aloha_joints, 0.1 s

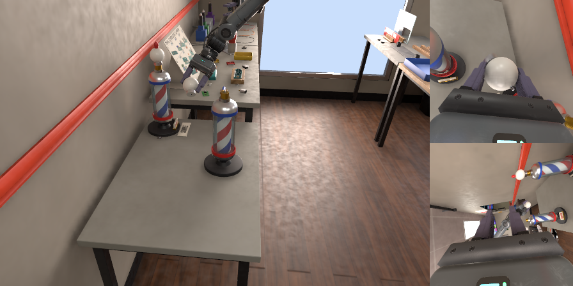R joints 21 40 -86 116 30 -2 -64, 362 62 526, 59 81 0, 0 0 -100, 34. L joints 30 68 -74 81 -10 -45 -31, 468 604 327, 46 52 -72, 88 -38 29, 64. Torso joints 765. Base. Camera 252 1806 822, 8 -84 -54, -100 -10 0
[0.517, 1.180, -1.285, 1.422, -0.172, -0.789, -0.538, 0.68, 0.368, 0.691, -1.503, 2.027, 0.520, -0.030, -1.112, 0.36, 0.765, 0.000, 0.000, 0.000]

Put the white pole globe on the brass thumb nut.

[0.423, 1.343, -1.207, 1.563, -0.170, -0.712, -0.243, 0.57, 0.368, 0.691, -1.503, 2.028, 0.521, -0.031, -1.113, 0.36, 0.765, 0.000, 0.000, 0.000]
